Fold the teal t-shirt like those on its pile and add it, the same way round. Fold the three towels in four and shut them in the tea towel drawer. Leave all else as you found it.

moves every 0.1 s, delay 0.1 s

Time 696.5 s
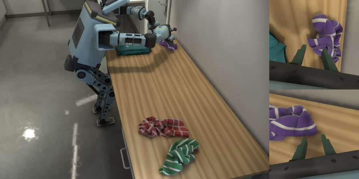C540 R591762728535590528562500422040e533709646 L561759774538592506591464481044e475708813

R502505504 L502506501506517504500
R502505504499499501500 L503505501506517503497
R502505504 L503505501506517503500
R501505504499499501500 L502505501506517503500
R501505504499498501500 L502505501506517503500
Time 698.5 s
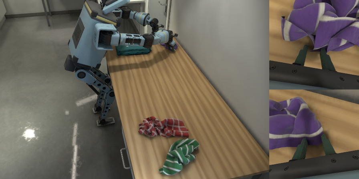C540 R596781735529592527567500426040e529718663 L565781776525597505521500402035e481714802

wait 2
R500501500 L500501500
R500502500 L501502500
R501503501 L501503500
R501503501500500500497 L501503500
L501503501
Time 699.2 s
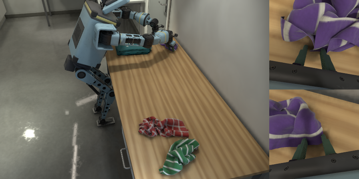C540 R596781735529592527567500426040e529718663 L565781776525597505521500402035e481714802

R500503500499500501490 L501503501
L501503500
R501503499500500500509 L501504500
L501504500
L501503500500500500495
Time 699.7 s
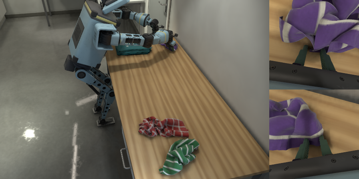C540 R596781735529592527567500426033e529718664 L566783776525597505521500402035e481715801

R499504501499500500492 L501503500
R498504502499500500490 L501503499500500500490
R497504503 L501503499
R498504502499500500490 L501503498501500501492
R498504502500500500490 L501504498
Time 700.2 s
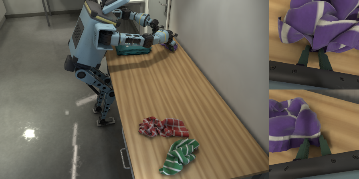C540 R596781736529592527567500426028e529719664 L566783776526596505521499402025e481715800

R499504501500500500497 L501503498500500500497
R498504502 L501503497500500500500
R498504503499500501494 L501503498500500500495
R497504503 L501503497
R498504502500500500497 L501504498500500501497
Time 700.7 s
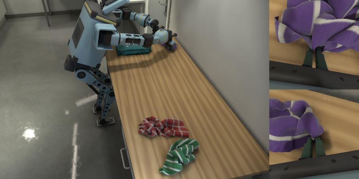C540 R595781737529592527567500426009e529719665 L567783774526596505521500402009e482715799

R498504502500500500500 L501503497
R498504502 L501503498
R497504503 L501503498500500500495
R497504503 L501503498
L501504498
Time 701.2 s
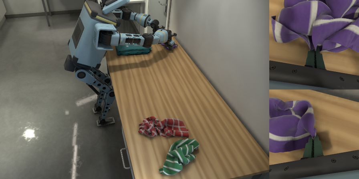C540 R594781738530592527567500426003e529719665 L567783773526597505521500402002e483715798

hold
L500503500
hold
hold
R498488497500504500500 L500487501501500499500
R497472494501507500500 L501470502501500498500
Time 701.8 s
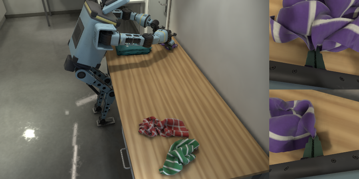C540 R593781738530592526567500426003e529719665 L567783773526596505521500402002e483715798

R498461492501508499500 L502459502501500496500
R496462492501508499500 L500459501501500496500
R496461491501509499500 L500460503501500496500
R497462490501509499500e505478485 L501461503501500496500
R496463488502508498500e505478483 L500462503501500496500
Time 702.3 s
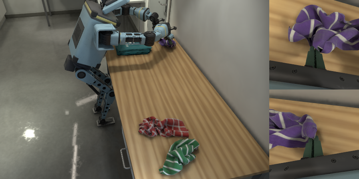C540 R591761734535591523554500416003e532710656 L568762774533594507521500402002e481705804

R495464487502507497500e504480481 L499462503501500496500
R495464486501507497500 L499462504501500495500
R495464486501508497500 L499462503502500495500
R495463486502508497500 L499462503502500495500
R494464485502507497500 L499463503501500496500
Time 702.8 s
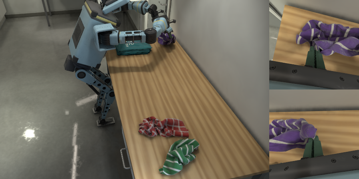C540 R588741727544588519542500409003e533699647 L568741776541591509521501402002e478696808

R494463485502507497500 L499462503501500496500
R495462486501507497500e498479488 L498462503501500495500
R495463488501506497500e498480492 L498463503501499494500
R494463490502506496500e498482492 L498462502502500494500
R494463491502505495500e497482493 L498461500502500493500
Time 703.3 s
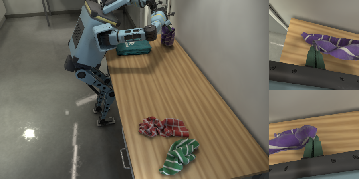C540 R585721719551584516530500405003e533690639 L567721777550586511522500402002e475686811

R494461492502503494500e496480492 L497461499502500493500
R493461492502503494500 L497461499502500493500
R493461493501503494500 L497461499502500493500
R494461493501503494500 L497461499502500492500
R494464494501503494500 L497464500501500493500
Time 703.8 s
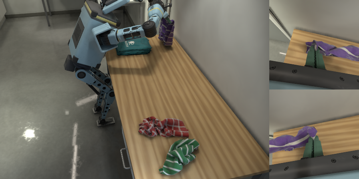C540 R581700715561578515524500403003e531680635 L566699777561578514521501402002e471677812

R496477496 L498477500501500496500
R499492499501501499500
hold
R501501500
hold
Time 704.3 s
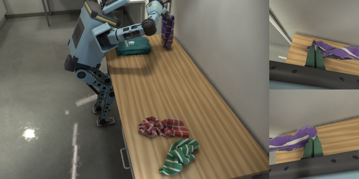C540 R580692714565575515521501402003e529676635 L565692777565575515521501402002e470674812

hold
hold
R500500500
hold
R499500500
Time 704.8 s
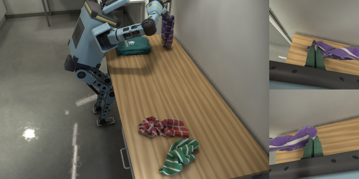C540 R580692714565575514521501402003e529676635 L565692777565575515521501402002e470674812

hold
hold
hold
hold
hold
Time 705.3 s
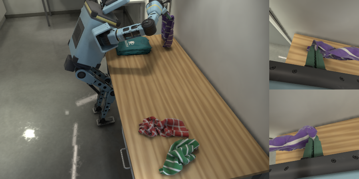C540 R580692714565575514521501402003e529676635 L565692777565575515521501402002e470674812

hold
hold
hold
B499498499
B499493498
B498487497
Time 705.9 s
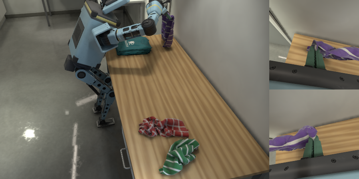C540 R580692714565575514521500402003e529676634 L565692777565575515521501402002e470674812

B497481496
B496475495
B496471493
B495468492
B495466492
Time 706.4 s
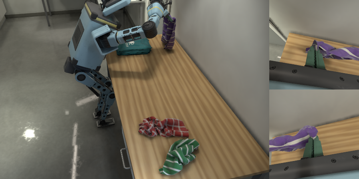C540 R582692700565575513519500402003e530676622 L568692763565575513520501402002e474674800

B494465492
B494465492
B495466492
B496469493
B496472494
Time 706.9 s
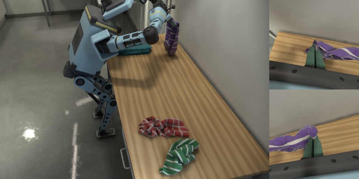C540 R585692676565575511516501401003e531676599 L573691740565575512517501401002e480674780

B496477495
B497482495
B498488497
B499494499
B499497500
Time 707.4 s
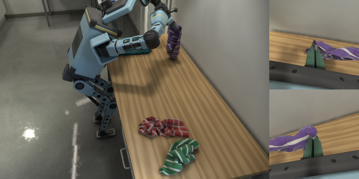C540 R587692661566575510515501401003e531676586 L576691725565575511515501401002e484674767

B498496499
B496492499
B494486499
B492481499
B490477498
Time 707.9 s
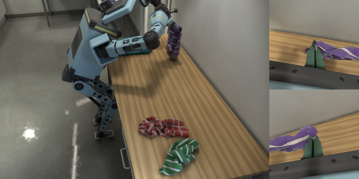C540 R586692657566575510514500401003e530676581 L576692721565575510515500401002e483674763

B488475498
B487472497
B486469497
B485466497
B484464497
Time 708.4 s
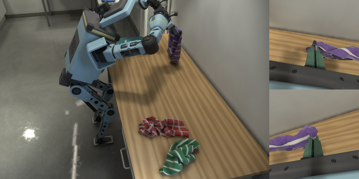C540 R584692640566575509513500401003e527676565 L574692704566575509514501401002e482674747

B483463497
B482462497
B482462497
B483462497
B483463497
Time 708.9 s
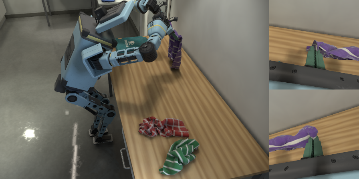C540 R580692616566575509512501401003e523676542 L571692681566575509513501401002e479674724

B484464497
B484466497
B485468497
B487471497
B488474498
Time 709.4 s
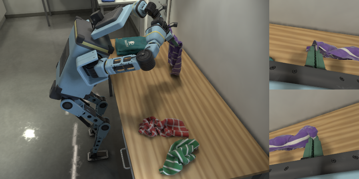C540 R576692594566575508511501401003e518676520 L568692658566575508512501401002e477674703

B490477498
B491481499
B493485499
B495489499
B497494499
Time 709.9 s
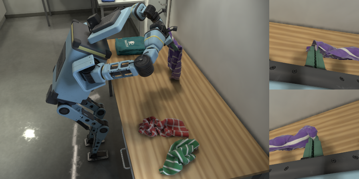C540 R573692580566575508511501401003e515676507 L566691644566575508511501401002e475674690

hold
hold
hold
hold
hold
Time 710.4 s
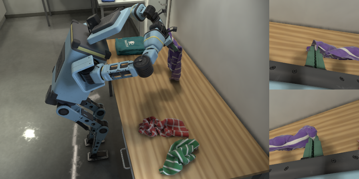C540 R573692579566575507510501401003e514676505 L565692643566575508511501401002e474674688

hold
hold
hold
R498500500 L498500500
R490499497499499503500 L489499498499500503500
R481498494499499506500 L478498497499499506500
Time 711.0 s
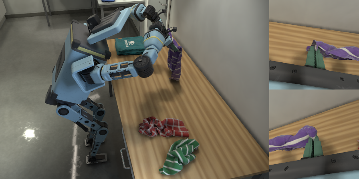C540 R573692579566575507510501401003e514676505 L565692643566575508511501401002e474674688

R477498493499499507500 L473498497499498507500
R476498493499499507500 L472499496499498507500
R477498494499499507500 L472499496498499507500
R477498494498499507500 L473498496498499507500
R477498494498499507500e497495495 L473498497499499507500
